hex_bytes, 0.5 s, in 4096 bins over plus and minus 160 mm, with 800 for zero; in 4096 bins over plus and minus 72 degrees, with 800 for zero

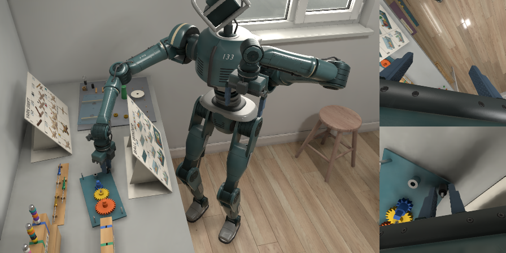R -349 1112 1078, -1 100 0, 40 1 92, 23. L 194 685 957, 0 100 0, 84 0 -54, 110. Base. Camera 1932, 1 63 78, 100 -2 0

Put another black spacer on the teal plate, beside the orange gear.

96BA1553F7F67FD84AAC8800800800800800800000800800800
